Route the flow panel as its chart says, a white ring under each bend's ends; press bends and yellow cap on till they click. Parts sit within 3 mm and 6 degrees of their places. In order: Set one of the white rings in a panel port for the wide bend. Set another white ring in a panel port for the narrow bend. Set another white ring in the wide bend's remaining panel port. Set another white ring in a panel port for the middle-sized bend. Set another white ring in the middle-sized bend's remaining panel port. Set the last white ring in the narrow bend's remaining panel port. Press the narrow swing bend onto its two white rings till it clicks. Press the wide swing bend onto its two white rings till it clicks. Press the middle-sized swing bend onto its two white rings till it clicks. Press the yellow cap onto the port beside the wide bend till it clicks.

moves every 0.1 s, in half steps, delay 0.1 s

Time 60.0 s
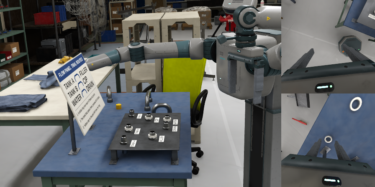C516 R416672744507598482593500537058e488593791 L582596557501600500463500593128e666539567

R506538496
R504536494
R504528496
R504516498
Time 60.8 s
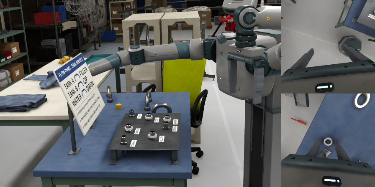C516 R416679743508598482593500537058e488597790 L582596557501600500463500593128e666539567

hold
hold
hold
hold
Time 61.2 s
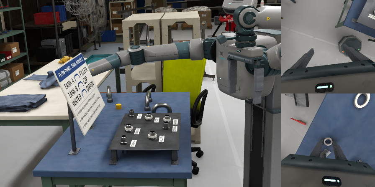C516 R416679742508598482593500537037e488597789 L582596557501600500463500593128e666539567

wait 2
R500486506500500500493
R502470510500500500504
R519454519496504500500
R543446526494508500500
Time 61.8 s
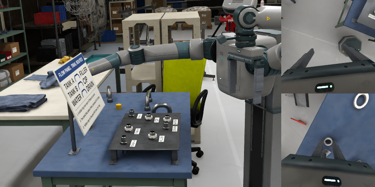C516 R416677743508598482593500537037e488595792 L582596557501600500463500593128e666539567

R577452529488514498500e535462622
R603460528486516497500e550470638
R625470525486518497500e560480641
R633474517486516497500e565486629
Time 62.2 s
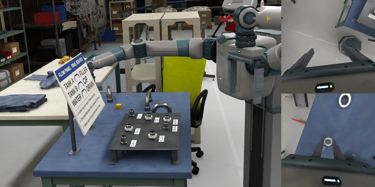C516 R428669748506597476596502529037e496589815 L582596557501600500463500593128e666539567

R634472497490514498500
R629468473492512498500
R612464440496508498500
R594462414500504498500
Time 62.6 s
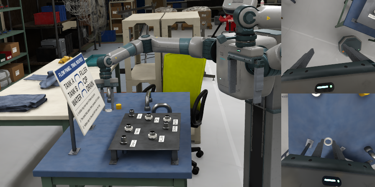C516 R450664747503595470598503521037e505586830 L582596557501600500463500593128e666539567

R568462391502500498500
R549464378504496498500e455474424
R531468371504494498500e446474402
R523468369504492498500e446470390
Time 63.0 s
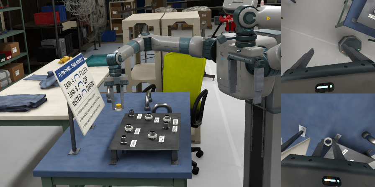C516 R461659728504596471598502521037e499582819 L582596557501600500463500593128e666539567

R517470369
R515472367502494500500
R513474366502492500500
R513478366502492500500
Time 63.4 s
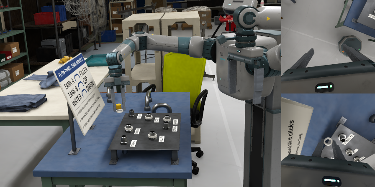C516 R464654706506596474597501524037e491578799 L582596557501600500463500593128e666539567

R515482367504492500500
R515486367504494502500
R515488365504494502500
R517492367502494502500
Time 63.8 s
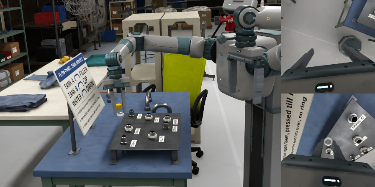C516 R466651683507597477596500529037e487577776 L582596557501600500463500593128e666539567

R517494367502494502500
R519496369502494502500
R519496367502494502500
R519498367502494502500
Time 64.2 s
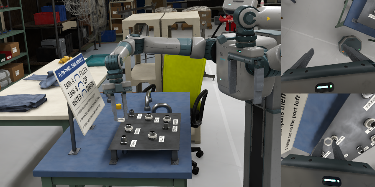C516 R469650660508598479595499532037e487577753 L582596557501600500463500593128e666539567

R521500371502494502500
R521500381502494502500
R518500405502494502500
R511500434
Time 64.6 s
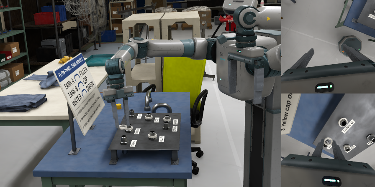C516 R472651638508598482593499536037e493579730 L582596557501600500463500593128e666539567

R505498464
hold
hold
hold
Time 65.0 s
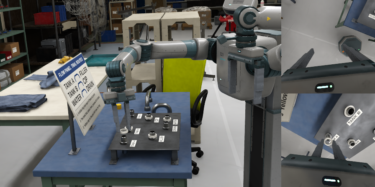C516 R473651631508598482593500537037e495579724 L582596557501600500463500593128e666539567

hold
hold
hold
hold
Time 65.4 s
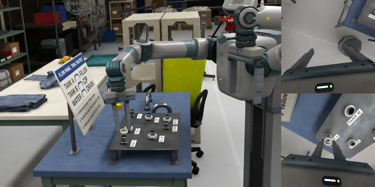C516 R473651631508598482593500537037e495579724 L582596557501600500463500593128e666539567

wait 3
R500498504
hold
hold
R502498504
hold
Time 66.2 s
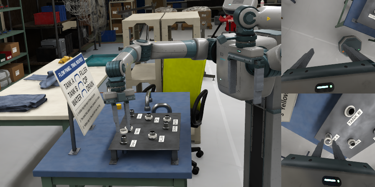C516 R473651631508598482593500537037e495580724 L582596557501600500463500593128e666539567

hold
R502506504
R502514504
R502524504
R502530502
R502534502
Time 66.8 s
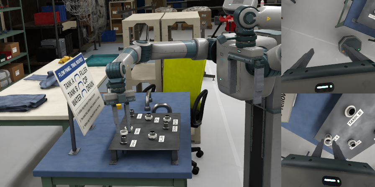C516 R473654631508598482593500537037e495581725 L582596557501600500463500593128e666539567

R504534502
R502530504
R502524502500500500500
R502516502
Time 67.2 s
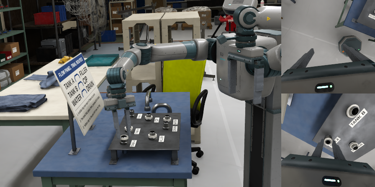C516 R473660631508598482593500537037e495585724 L582596557501600500463500593128e666539567

hold
hold
hold
R502498504500500500521
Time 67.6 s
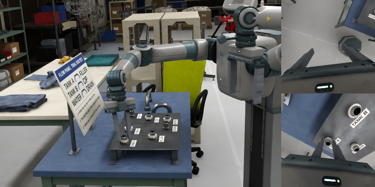C516 R473661631508598482593499537037e495585724 L582596557501600500463500593128e666539567

hold
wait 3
R502496502
hold
hold
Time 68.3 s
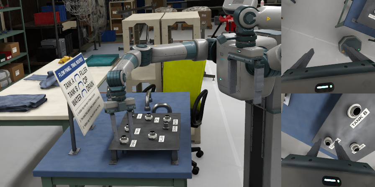C516 R473661631508598482593499537058e495585724 L582596557501600500463500593128e666539567

hold
R502482504
R502466506
R499446514
R501436528
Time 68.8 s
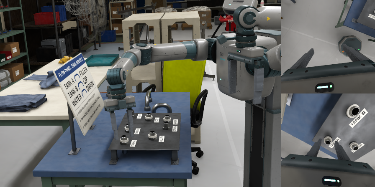C516 R473657632508598482593499537058e495583725 L582596557501600500463500593128e666539567

R497442564502500500500
R494458602504498500500
R491476632e467466617
R490488644504498500500e471474629
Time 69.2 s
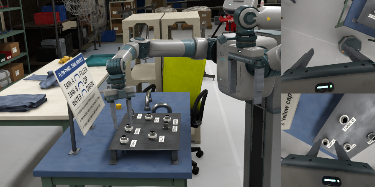C516 R472649645507598484593500538058e490576739 L582596557501600500463500593128e666539567

R492496648504498500500
R494498648504498500500
R494500648506498500500
R492500648506498500500
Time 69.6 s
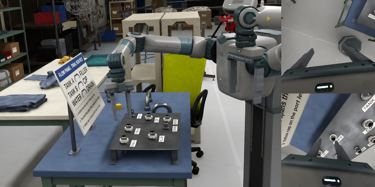C516 R470649670506599485592500538058e487573762 L582596557501600500463500593128e666539567

R490500648506496500500
R490502648
R490502646504498500500
R490502646506498500500
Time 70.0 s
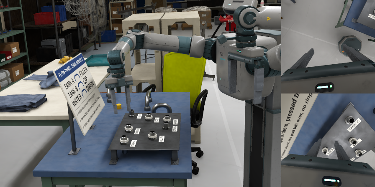C516 R468649694506599488592499540058e488573784 L582596557501600500463500593128e666539567

R486502646
R484504645506498502500e530502609
R480506645e534502605
R476508643506500502500
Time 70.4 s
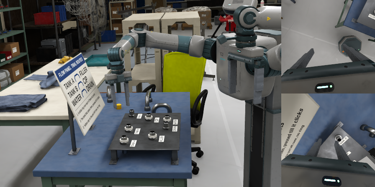C516 R465650718505599490591499541058e493573804 L582596557501600500463500593128e666539567

R470510643506500500500
R460512639506500502500
R449516634506500502500
R437520630506502502500
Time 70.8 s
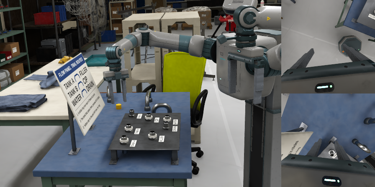C516 R459652742504600493591499541058e499576819 L582596557501600500463500593128e666539567

R425524621506502502500
R415528615506502502500e511512520
R410530608506502504500e502514506
R406530604506502504500e496514496
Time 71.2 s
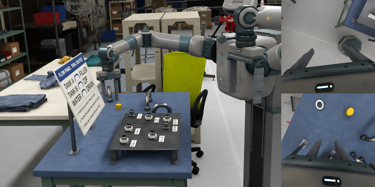C516 R445657762503600496592498540058e502579825 L582596557501600500463500593128e666539567

R402532598506504504500
R400536594506504504500
R402544586506504504500
R411550576
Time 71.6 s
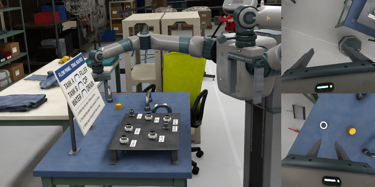C516 R428663778502600499593498538058e500583821 L582596557501600500463500593128e666539567

R436550555504502504500
R461544534
R483528513
hold
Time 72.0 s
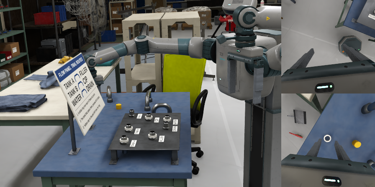C516 R419671785501600500593499537058e497588816 L582596557501600500463500593128e666539567

hold
R502500500500500502500
hold
hold
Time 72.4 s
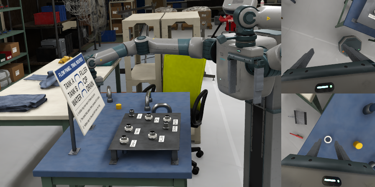C516 R419672785500600500593500537058e497588817 L582596557501600500463500593128e666539567

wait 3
R502498498
hold
hold
R502506500
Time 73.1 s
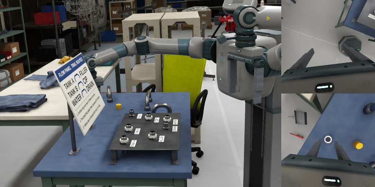C516 R419672785500600500593500537058e497588817 L582596557501600500463500593128e666539567

R502516502
R500528502
R500536504
R500536502
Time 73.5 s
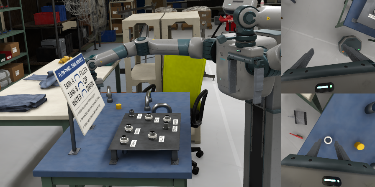C516 R419676785500600500593500537058e497590816 L582596557501600500463500593128e666539567

R502530502
R502518500
hold
hold
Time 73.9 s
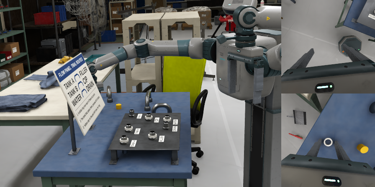C516 R419680785500600500593500537058e496592815 L582596557501600500463500593128e666539567

R502498502500500500473
hold
hold
R502498500
R502498500500500500493
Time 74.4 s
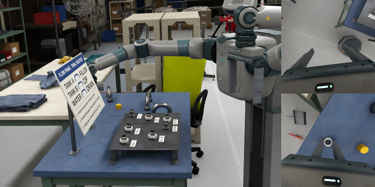C516 R419680785500600500593500537036e496592815 L582596557501600500463500593128e666539567

R502498500500500500504
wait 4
R502484500
R504464498
R515430487500496500500
R525404473500492500500
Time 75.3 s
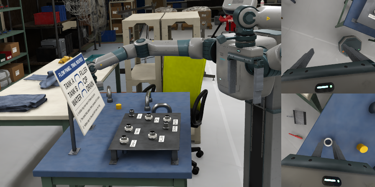C516 R419677785500600500593500537037e497590816 L582596557501600500463500593128e666539567

R540386458500486500500e513438519
R550382448500482500500
R559386436500480500500
R567396429500478498500
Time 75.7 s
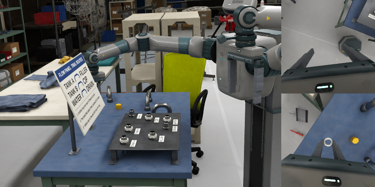C516 R425658778499600500590500544037e500579821 L582596557501600500463500593128e666539567

R575410419500478498500
R584428409500478498500
R590446402500480498500
R594462398498480498500
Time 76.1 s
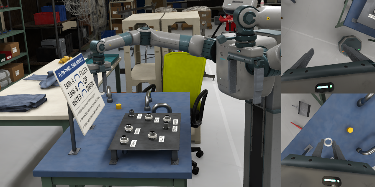C516 R438644764499600501583500555037e501573821 L582596557501600500463500593128e666539567

R596476394498480498500e489478474
R596488392498480498500e485480465
R596494392500480498500e482480457
R598498392500482498500
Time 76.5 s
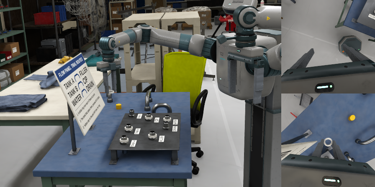C516 R453640746499600501576500565037e499569817 L582596557501600500463500593128e666539567

R598500392500482498500
R598500392498482498500
R596500394498482498500
R596498394498482498500e475480421
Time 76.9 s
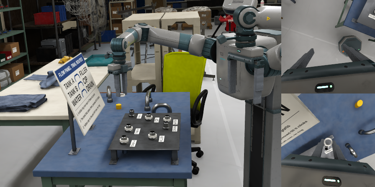C516 R470640727499600501569500573037e495567806 L582596557501600500463500593128e666539567

R596498394498482498500
R596500394498482500500
R596504394500482500500
R596510394500480500500
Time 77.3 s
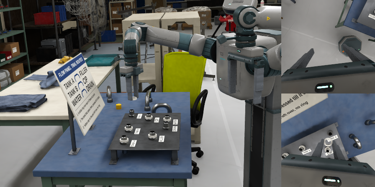C516 R486640709500600501561500579037e491564791 L582596557501600500463500593128e666539567

R596514394500480498500
R596520396498482498500
R594524398498482498500e493504380
R594530398498482500500e499506374
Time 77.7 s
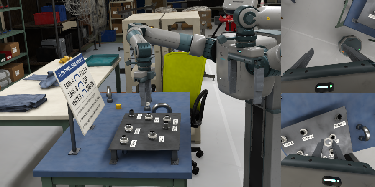C516 R502643691500600501552499586037e489564771 L582596557501600500463500593128e666539567

R590534402498482500500e503512376
R584536409498484500500e507520382
R567530429498486500500e508520406
R548522452e509514432
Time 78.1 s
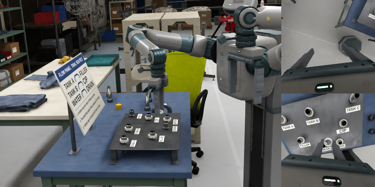C516 R517649674500600501543499590037e490566750 L582596557501600500463500593128e666539567

R525512475498494500500
R512504490
hold
hold
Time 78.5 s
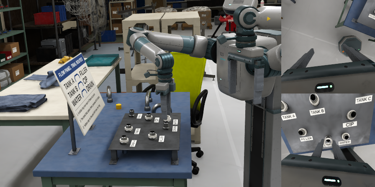C516 R521651669500600500540500592037e490566746 L582596557501600500463500593128e666539567

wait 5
R500498504
hold
R498498506
hold
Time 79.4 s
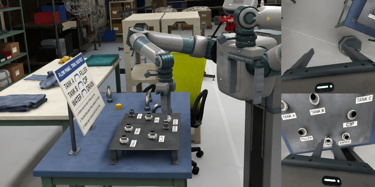C516 R521651669500600500539500592037e490566746 L582596557501600500463500593128e666539567

R500500504
hold
hold
R502506502
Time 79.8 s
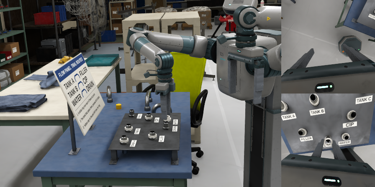C516 R521652669500600500539500592037e490567747 L582596557501600500463500593128e666539567

R502514502
R502524502
R502530502
R502534504
